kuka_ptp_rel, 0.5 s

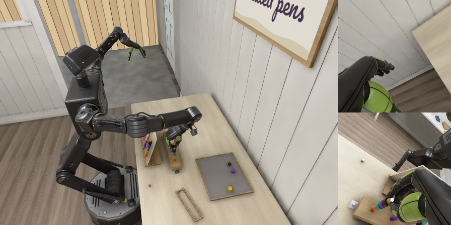R joints 109 40 -122 67 -53 111 27, 457 -331 153, 0 -1 -100, -100 8 0, 0, tips 13 41 123, 24 59 126, 6 50 123, -11 42 56, -22 42 51. L joints 90 93 -44 116 -88 99 -151, 339 432 347, 0 0 -100, -99 -10 0, 96, tips 15 12 123, 21 -106 124, 4 -106 125, -13 -107 122, -28 -104 102. Torso joints 415. Base. Camera 311 -1145 1035, 12 78 -62, 98 -19 -5

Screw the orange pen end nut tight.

R: PTP_REL {A1 2.65, A2 15.00, A3 0.90, A4 7.20, A5 12.66, A6 -21.95, A7 46.38}
R: SET_thumb({thumb_x 1.5, thumb_y -1.6, thumb_z 1.0})
R: SET_index({index_x -0.6, index_y -1.6, index_z -1.5})
R: SET_middle({middle_x -1.2, middle_y -3.6, middle_z -1.4})
L: PTP_REL {A1 0.02, A2 0.08, A3 0.03, A4 0.06, A5 0.06, A6 0.00, A7 0.01}
